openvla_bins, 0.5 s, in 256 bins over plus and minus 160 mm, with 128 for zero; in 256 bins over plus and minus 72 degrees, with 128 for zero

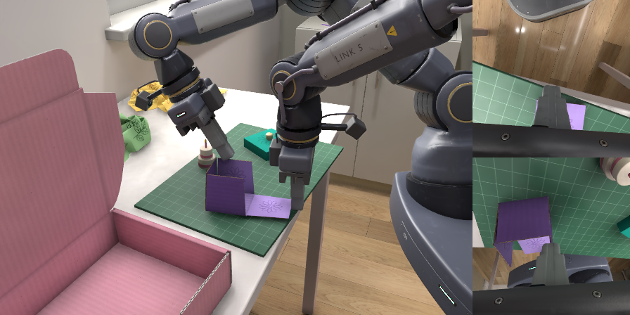R -18 -10 735, 51 79 34, 23 -50 83, 0. L 106 76 726, 6 86 50, -24 50 -83, 0. Base. Camera 1236, -2 -86 -51

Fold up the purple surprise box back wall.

128 128 128 128 128 128 0 123 112 119 130 125 133 0 128 128 128
